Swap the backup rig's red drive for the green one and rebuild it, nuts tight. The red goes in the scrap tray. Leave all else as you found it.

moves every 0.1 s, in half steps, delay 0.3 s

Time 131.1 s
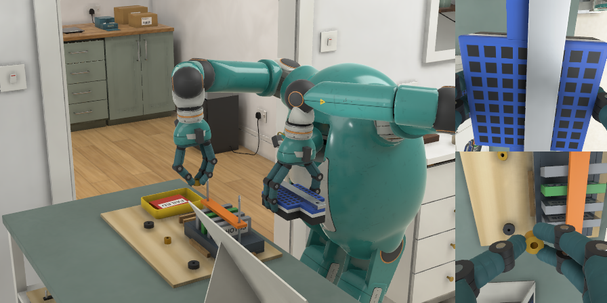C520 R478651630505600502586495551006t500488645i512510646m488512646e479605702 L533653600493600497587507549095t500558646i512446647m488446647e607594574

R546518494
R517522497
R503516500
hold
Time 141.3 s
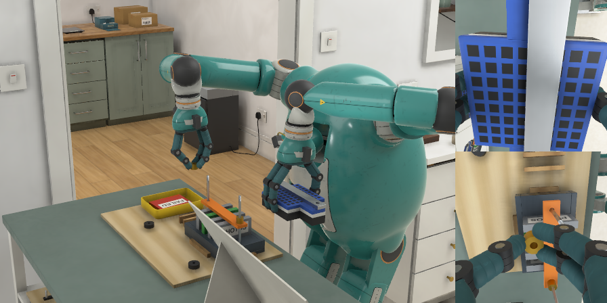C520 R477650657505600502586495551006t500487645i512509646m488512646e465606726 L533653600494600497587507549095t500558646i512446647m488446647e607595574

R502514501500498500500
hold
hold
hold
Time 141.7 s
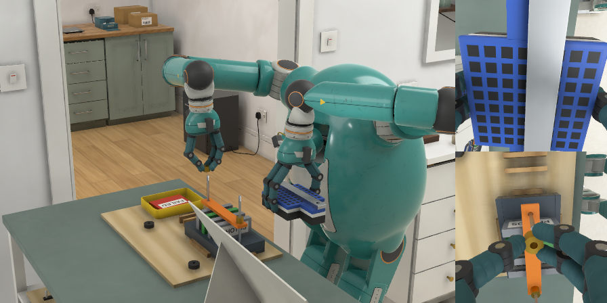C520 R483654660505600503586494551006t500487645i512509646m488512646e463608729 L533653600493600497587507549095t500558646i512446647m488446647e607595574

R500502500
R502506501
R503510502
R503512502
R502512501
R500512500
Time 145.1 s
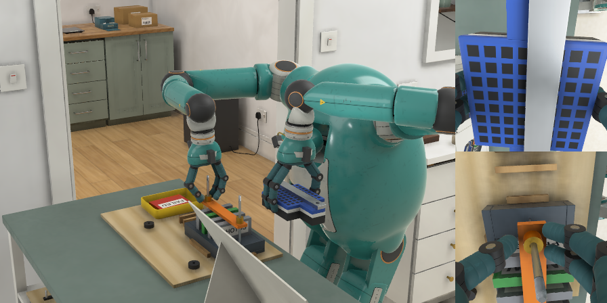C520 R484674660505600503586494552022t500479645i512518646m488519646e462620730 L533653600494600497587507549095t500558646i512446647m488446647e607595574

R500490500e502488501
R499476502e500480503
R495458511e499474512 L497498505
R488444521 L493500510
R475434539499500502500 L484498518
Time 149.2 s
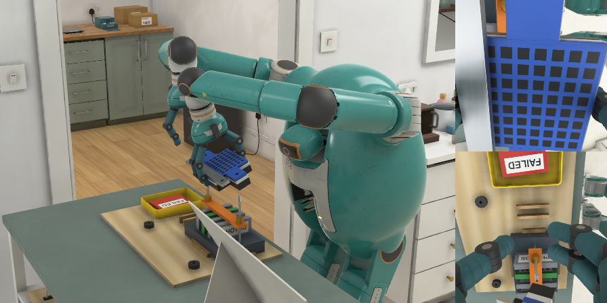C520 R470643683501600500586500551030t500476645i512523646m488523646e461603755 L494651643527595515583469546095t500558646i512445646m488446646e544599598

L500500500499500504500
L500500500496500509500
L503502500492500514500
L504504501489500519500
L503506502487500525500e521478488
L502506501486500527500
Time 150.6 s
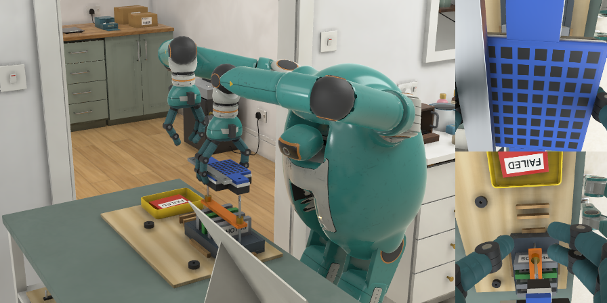C520 R470643683501600500586500551030t500476645i512523646m488523646e461603755 L494653643495600498587505549095t500558646i512446646m488446646e552593593

L501502498
L500508497501498498500
L500510497
L498510499
L500508500
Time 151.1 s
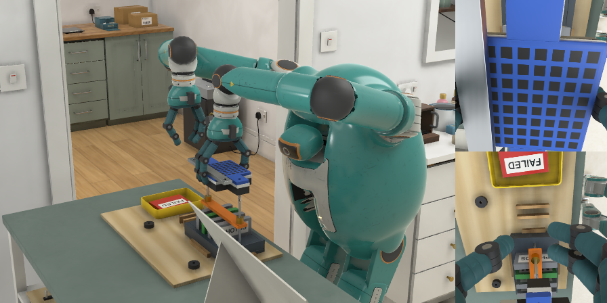C520 R470643683501600500586500551030t500476645i512523646m488523646e461603755 L494654643494600497587506549095t500558646i512446646m488446646e552593592

L502508501
L502510501
L500510500
L500510500500498500500
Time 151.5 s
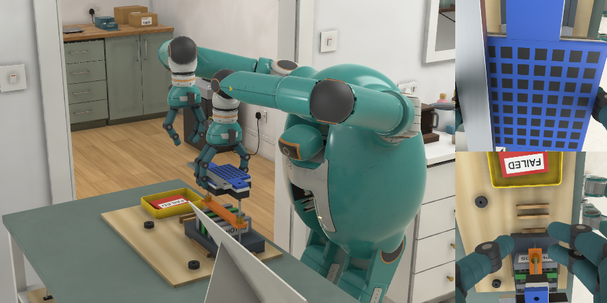C520 R470643683501600500586500551030t500476645i512523646m488523646e461603755 L494657643495600498587506549095t500558646i512446646m488446646e551595592

L500510500
L500510500
L500510500
L500498500
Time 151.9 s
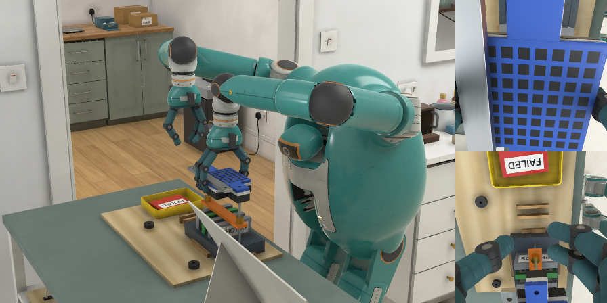C520 R470643683501600500586500551030t500476645i512523646m488523646e461603755 L494659643495600498586505550095t500558646i512446646m488446646e551596592

hold
hold
hold
hold
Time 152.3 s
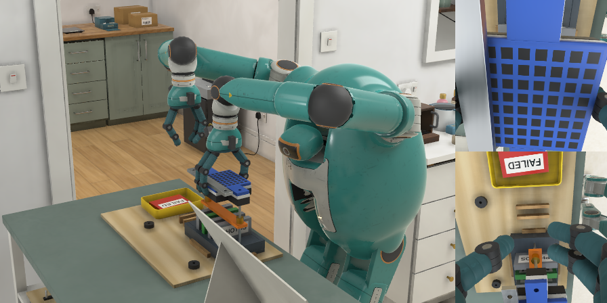C520 R470643683501600500586499551030t500476645i512523646m488523646e461603755 L494660643495600498586505550095t500558646i512446646m488446646e551597592

L500498500
L500496500
L500494500
L500492500
L500492500
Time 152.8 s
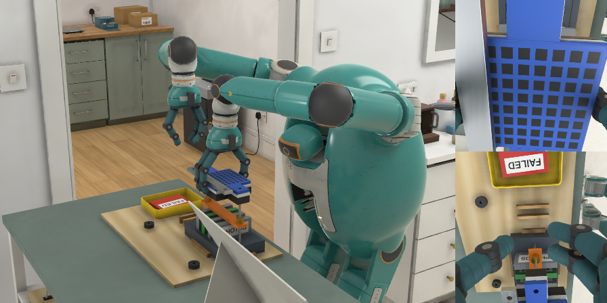C520 R470643683501600500586500551030t500476645i512523646m488523646e461603755 L494660643495600498586505550095t500558646i512446646m488446646e551596592

L500494500
hold
hold
L500498500500502500500
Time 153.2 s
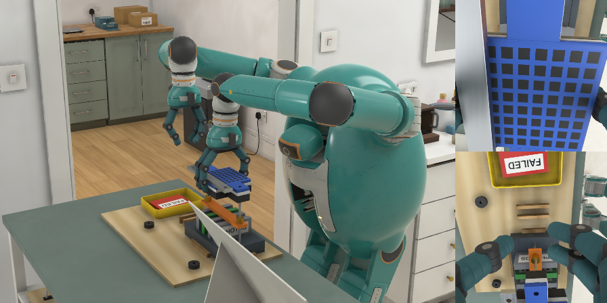C520 R470643683501600500586500551030t500476645i512523646m488523646e461603755 L494658643495600498586505550095t500558646i512446646m488446646e551596592

L500500503500504500500
L500502503
L502506501
L500510500
L500510500
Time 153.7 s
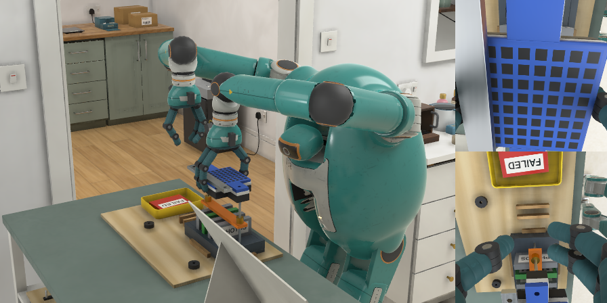C520 R470643683501600500586500551030t500476645i512523646m488523646e461603755 L494659643495600498587505549095t500558646i512446646m488446646e551596592

L502510501
L502508501
hold
hold
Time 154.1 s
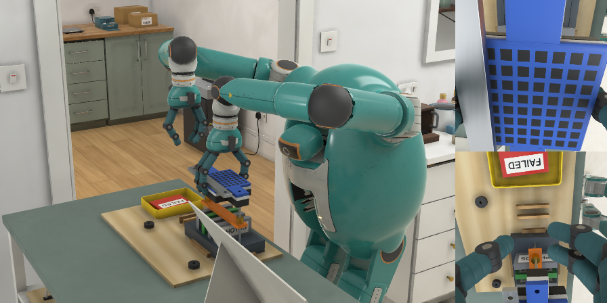C520 R470643683501600500586500551030t500476645i512523646m488523646e461603755 L494661643495600498587505549095t500558646i512446646m488446646e551597592

hold
hold
L500498500
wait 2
L500500500
L500500500497500500500
L500500500496500499500
L499502502497500498500
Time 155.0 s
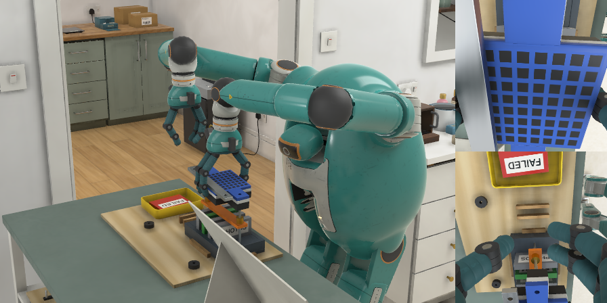C520 R470643683501600500586500551030t500476645i512523646m488523646e461603755 L494662643495600498587505549095t500558646i512446646m488446646e551598592

L499502502497500498500
L500502500497500498500
hold
hold
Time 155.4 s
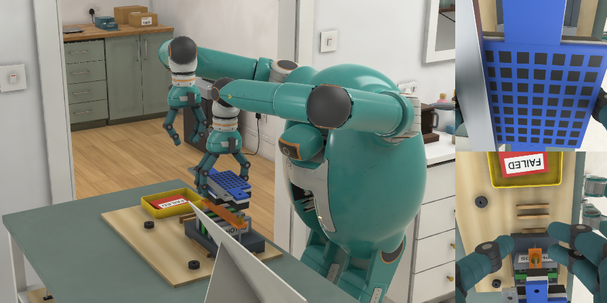C520 R470643683501600500586500551030t500476645i512523646m488523646e461603755 L494662643496600496587506549095t500558646i512446646m488446646e550597592

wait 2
L500500503
hold
L500502500
L500504500
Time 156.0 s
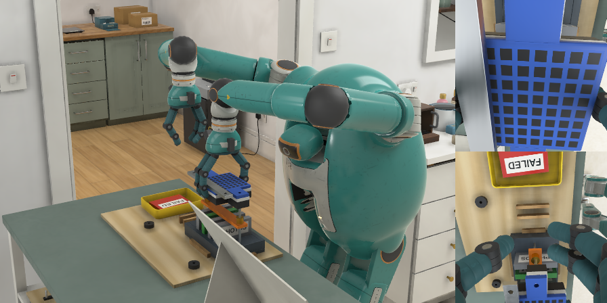C520 R470643683501600500586500551030t500476645i512523646m488523646e461603755 L494662643497600495587505549095t500558646i512446646m488446646e549597593

L500504500
L499504502
L500504500
L500502500
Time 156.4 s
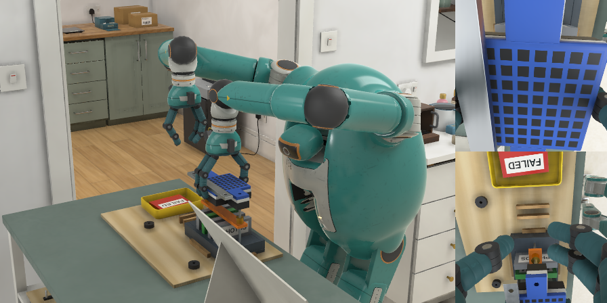C520 R470643683501600500586500551030t500476645i512523646m488523646e461603755 L494663643497600495587505549095t500558646i512446646m488446646e549598593

L500500500t500488501i500510501
L502502501
L502504501498500499500
L500504500
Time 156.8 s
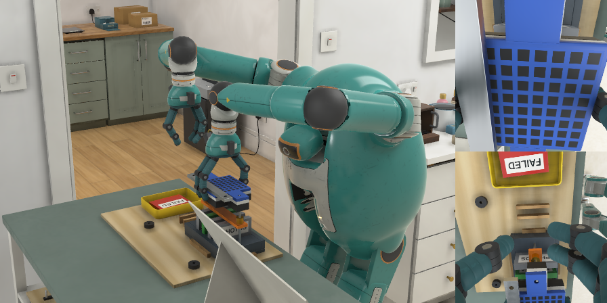C520 R470643683501600500586500551030t500476645i512523646m488523646e461603755 L494664643497600495587505549095t500558646i512446646m488446646e549598593

hold
hold
hold
L499498502500500503500
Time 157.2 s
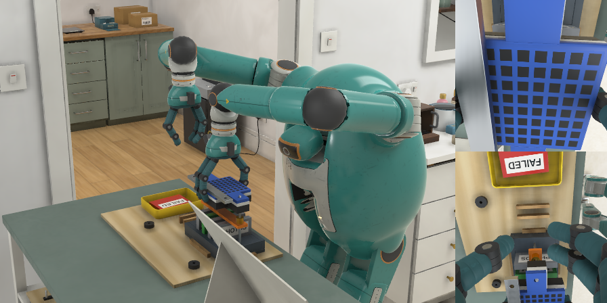C520 R470643683501600500586500551030t500476645i512523646m488523646e461603755 L494665643497600494587505549095t500558646i512446647m488446646e548599593

hold
hold
L498498499
L497498498
